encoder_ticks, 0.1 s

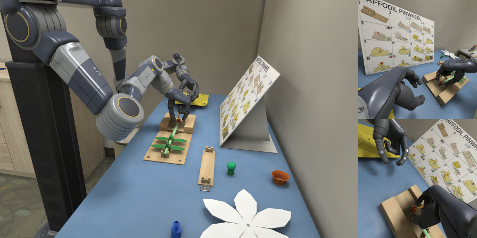R joints 7 48 -85 101 17 -83 61, 391 99 820, 0 0 -100, 90 43 0, 13, tips 15 27 125, 15 67 125, 6 44 74, -10 40 66, -22 40 59. L joints 89 24 -59 92 82 -95 -12, 391 253 855, -21 -76 -62, -97 26 0, 26, tips 15 -26 125, 24 -68 125, 6 -67 125, -10 -41 66, -21 -39 60. Torso joints 540. Base. Camera 525 -747 1182, -14 91 -39, 99 17 3
2130,2598,1077,3196,2240,1107,2747,13,15,27,125,15,67,125,6,44,74,-10,40,66,-22,40,59,3057,2324,1377,3091,2983,965,1907,26,15,-26,125,24,-68,125,6,-67,125,-10,-41,66,-21,-39,60,540,0,0,2048

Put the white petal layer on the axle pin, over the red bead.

2128,2602,1081,3199,2244,1102,2745,13,15,26,125,15,66,125,6,44,74,-10,40,66,-21,39,59,3057,2324,1377,3091,2983,965,1907,25,15,-26,125,24,-68,125,6,-67,125,-10,-41,66,-21,-39,60,540,0,0,2048
